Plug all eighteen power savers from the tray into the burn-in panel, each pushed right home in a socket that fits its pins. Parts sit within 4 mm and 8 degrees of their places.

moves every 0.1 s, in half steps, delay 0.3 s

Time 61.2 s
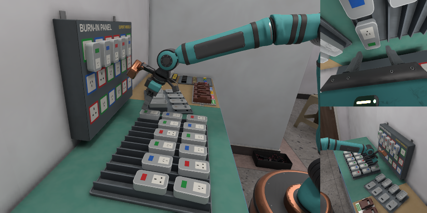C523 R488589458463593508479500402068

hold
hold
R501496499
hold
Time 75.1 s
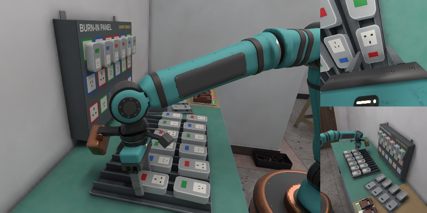C523 R493600354517599496480500402060

R501490501
R501478501
R500458500499498507500
R497438500494496517500
R493428510490496530500
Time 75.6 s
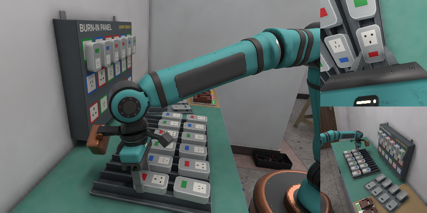C523 R493599354517598496480500402053

R489426525487496538500
R483434545486496545500
R478440558486496548500
R477446571490498549500
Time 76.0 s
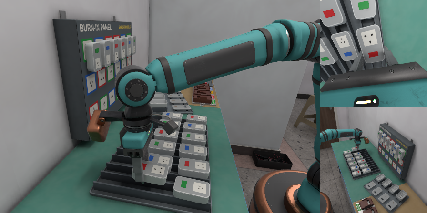C523 R492588355504600492482493402053

R476450578493500549500
R475452583494502551500
R475454586497502551500
R475454592500504551500
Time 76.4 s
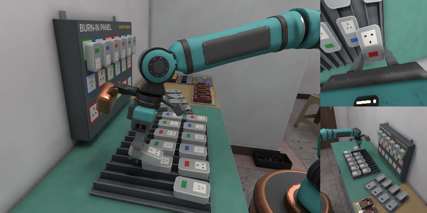C523 R487579366476596484488481403053

R475454592503504551500
R475456595504506550500
R475456595508508548500
R475456597511508548500
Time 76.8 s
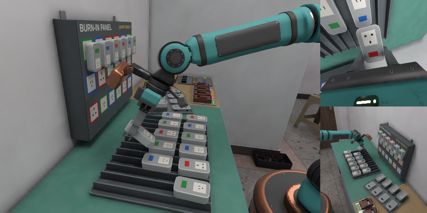C523 R482572381449584483493476403053

R475458597514510548500
R475458597515512547500
R475458597517512545500
R473456597518514544500
